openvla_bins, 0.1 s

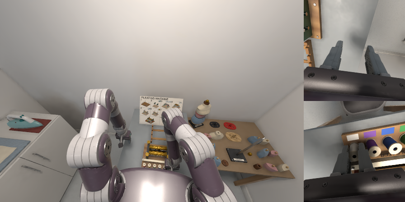R 133 493 744, 0 72 69, -100 -7 7, 20. L -197 304 767, 0 72 69, -99 -7 7, 50. Base. Camera 921, 0 -72 -69

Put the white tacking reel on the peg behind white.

129 130 130 128 128 128 28 128 128 128 128 128 128 136 128 128 128
